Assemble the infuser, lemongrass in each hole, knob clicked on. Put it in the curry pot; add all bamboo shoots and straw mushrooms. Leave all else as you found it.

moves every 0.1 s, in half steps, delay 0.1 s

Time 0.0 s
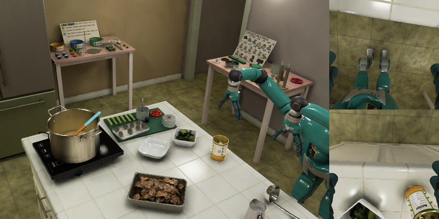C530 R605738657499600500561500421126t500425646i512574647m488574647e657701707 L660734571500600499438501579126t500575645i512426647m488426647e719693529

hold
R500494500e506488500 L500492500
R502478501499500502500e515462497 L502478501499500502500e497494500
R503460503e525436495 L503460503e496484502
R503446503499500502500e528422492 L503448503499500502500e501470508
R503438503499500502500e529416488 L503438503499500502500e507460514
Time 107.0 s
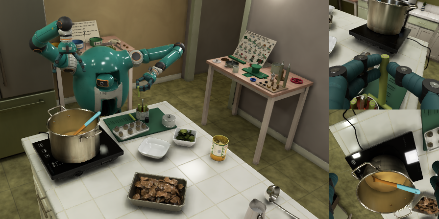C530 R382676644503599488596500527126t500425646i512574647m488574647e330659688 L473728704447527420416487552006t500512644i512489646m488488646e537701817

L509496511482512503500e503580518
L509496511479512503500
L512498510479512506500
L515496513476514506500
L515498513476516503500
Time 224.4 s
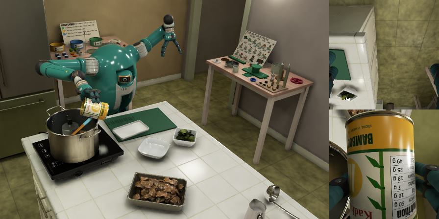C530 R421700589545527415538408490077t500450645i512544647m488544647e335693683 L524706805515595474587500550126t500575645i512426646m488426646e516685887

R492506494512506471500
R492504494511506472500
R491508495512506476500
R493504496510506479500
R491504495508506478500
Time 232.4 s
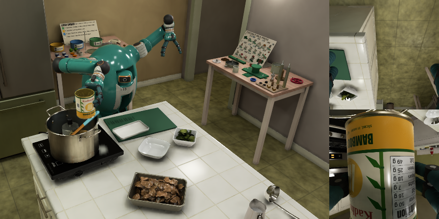C530 R417687580480534408598500478077t500450645i512544647m488544647e365682670 L524706805515595474586500550126t500575645i512426646m488426646e516685887

B511512532
B514517543
B517520553
B520523561
B521526567
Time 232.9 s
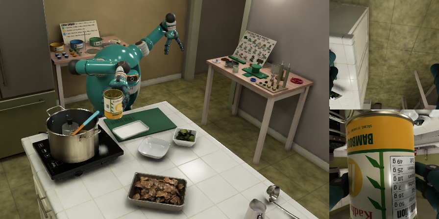C530 R455687583492535406600500492077t500450645i512544647m488544647e391682665 L531706821518595476579500561126t500575645i512426646m488426646e511685901

B522528572
B523529575
B524529575
B523529574
B522528572
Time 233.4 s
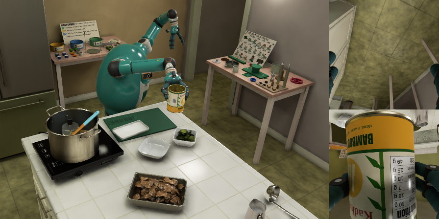C530 R522687602515534407599500517077t500450645i512544647m488544647e446682667 L537706852524595481561500579126t500575645i512426646m488426646e497685926

B521526567
B519523560
B516519552
B513515542
B510512531
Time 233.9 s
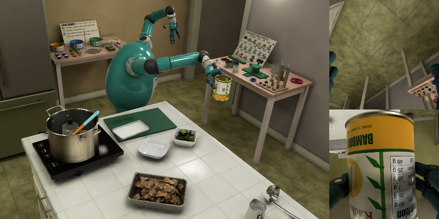C530 R585687640538534414591500541077t500450645i512544647m488544647e493682682 L536706884527595488539501592126t500575645i512426646m488426646e478685945

B507508520
B503503509
hold
R497502495
hold
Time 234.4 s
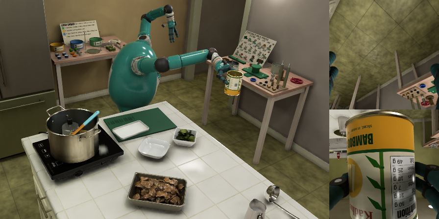C530 R604687656546534418587500549077t500450645i512544647m488544647e505682687 L533706895528595490531501595126t500575645i512426646m488426646e472685950

hold
hold
hold
hold
hold
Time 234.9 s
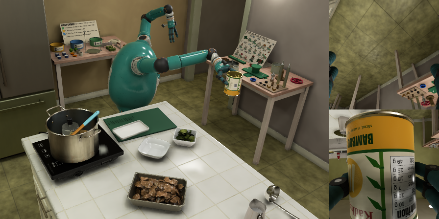C530 R603687655546534418587500549077t500450645i512544647m488544647e505682687 L533706895528595490531500595126t500575645i512426646m488426646e472685950

hold
hold
hold
hold
hold
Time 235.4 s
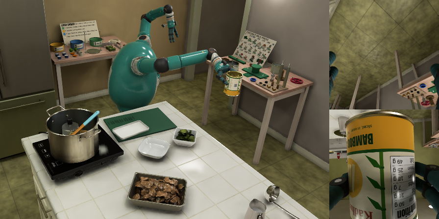C530 R603687655546534418587500549077t500450645i512544647m488544647e505682687 L533706895528595490531500595126t500575645i512426646m488426646e472685950

hold
hold
hold
R497512492500502500500
R493528481
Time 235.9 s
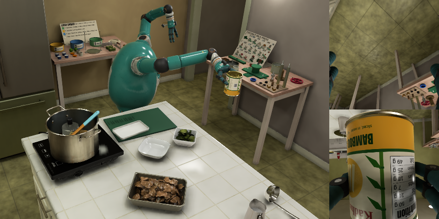C530 R603687655546534418587500549077t500450645i512544647m488544647e505682687 L533706894528595490531500595126t500575645i512426646m488426646e472685950

R489550464500506500500
R485566450500508500500
R481578445500508500500
R480582443500510500500
R481582442500510500500
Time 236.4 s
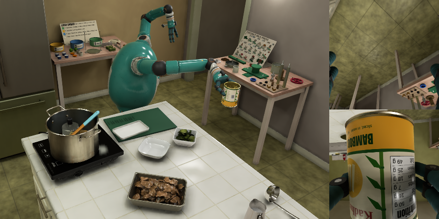C530 R600702644541534416590500544077t500450645i512544647m488544647e501686684 L533706894528595490531500595126t500575645i512426646m488426646e472685950

R480582441500510500500
R480582441500510500500
R480584441500508500500
R481582442500508500500e511514499
R481582442500510500500
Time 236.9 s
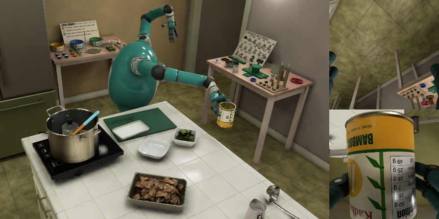C530 R594725628533534412594500535077t500450645i512544647m488544647e501692682 L533706894528595490531500595126t500575645i512426646m488426646e472685950

R481582445500510500500
R480582446500508500500
R484574454500506500500
R489564467500506500500
R495556485
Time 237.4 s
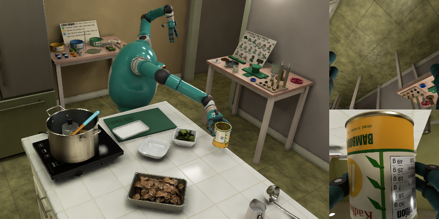C530 R589746613526534410596500528077t500450645i512544647m488544647e507699683 L533706894528595490531500595126t500575645i512426646m488426646e472685950

R498550496
R498544499
R500538500e518512507
R500530500
R500522503
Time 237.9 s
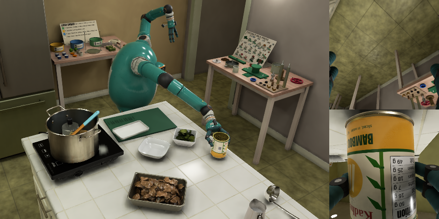C530 R588761610524534409597500526077t500450645i512544647m488544647e512705684 L533706894528595490531500595126t500575645i512426646m488426646e472685950

R497514500
R500506500
hold
hold
hold
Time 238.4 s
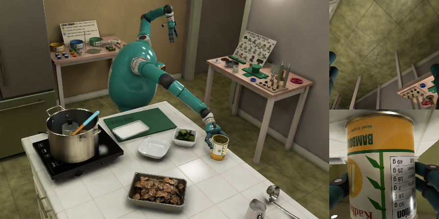C530 R588764610524534409597500526077t500450645i512544647m488544647e514706685 L533706894528595490531500595126t500575645i512426646m488426646e472685950

Rt500513499i500489499m500490499
Rt500501500i500500501m500500501
Rt500499500i500502500m500502500
Rt500498500i500503500m500503500
Rt500497500i500503500m500503500
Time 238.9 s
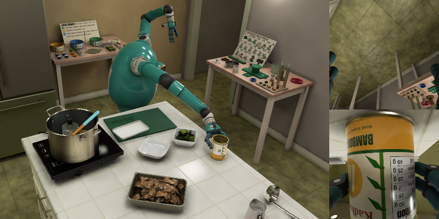C530 R588765610524534409597500526080t500449645i512545647m488545647e514706685 L533706894528595490531500595126t500575645i512426646m488426646e472685950

Rt500493500i500508500m500509500
Rt500489500i500513500m500513500
R500500500t500493500
Rt500497500
hold
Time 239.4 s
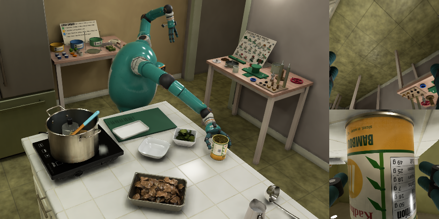C530 R588765610524534409597500526102t500439645i512558647m488558647e514706685 L533706894528595490531500595126t500575645i512426646m488426646e472685950

hold
hold
R498498506
R495494515
R492486530
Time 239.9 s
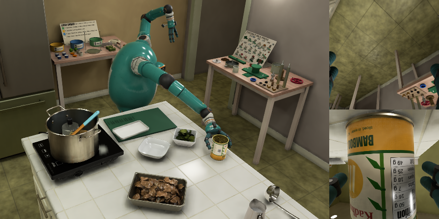C530 R588765611524534409597500526104t500439645i512560647m488560647e513706685 L533706894528595490531500595126t500575645i512426646m488426646e472685950

R487480549
R483468559
R483452559
R486436554
R488424548
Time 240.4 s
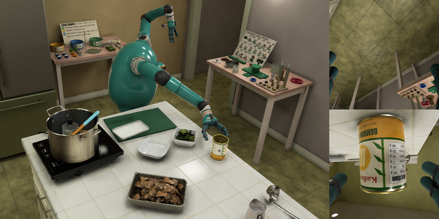C530 R585758622525534409597500526104t500439645i512560647m488560647e506699682 L533706894528595490531500595126t500575645i512426646m488426646e472685950

R492430538
R495448525
R497472513
R499490504
hold
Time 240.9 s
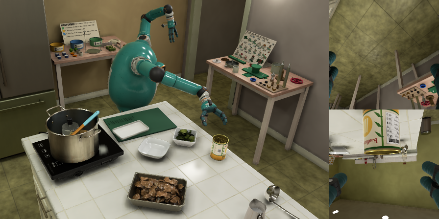C530 R582742633525534409597500526104t500439645i512560647m488560647e498694681 L533706895528595490531500595126t500575645i512426646m488426646e472685950

hold
hold
hold
hold
hold
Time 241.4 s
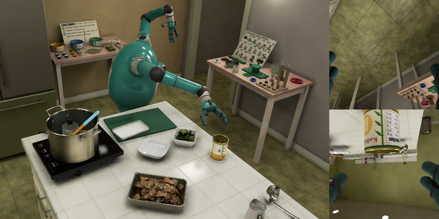C530 R582741633524534409597500526104t500439645i512560647m488560647e498694681 L533706894528595490531500595126t500575645i512426646m488426646e472685950

hold
hold
hold
hold
hold
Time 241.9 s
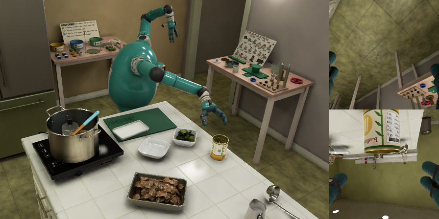C530 R582741633524534409597500526104t500439645i512560647m488560647e498694681 L533706894528595490531500595126t500575645i512426646m488426646e472685950

hold
hold
hold
hold
hold
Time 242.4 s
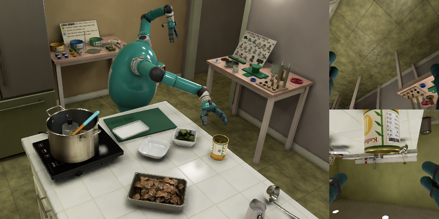C530 R582741633524534409597500526104t500439645i512560647m488560647e498694681 L533706894528595490531500595126t500575645i512426646m488426646e472685950

hold
hold
hold
hold
hold
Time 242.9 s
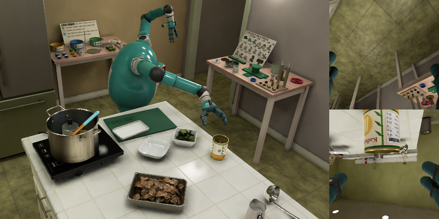C530 R582741633524534409597500526104t500439645i512560647m488560647e498694681 L533706894528595490531500595126t500575645i512426646m488426646e472685950

hold
hold
hold
hold
hold
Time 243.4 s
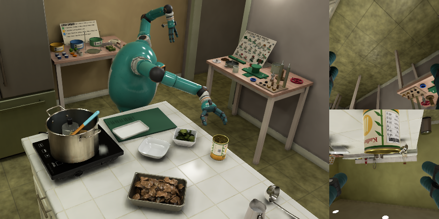C530 R582741633524534409597500526104t500439645i512560647m488560647e498694681 L533706894528595490531500595126t500575645i512426646m488426646e472685950

hold
hold
hold
hold
hold
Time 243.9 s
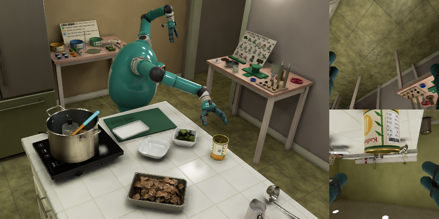C530 R582741633524534409597500526104t500439645i512560647m488560647e498694681 L533706894528595490531500595126t500575645i512426646m488426646e472685950

done
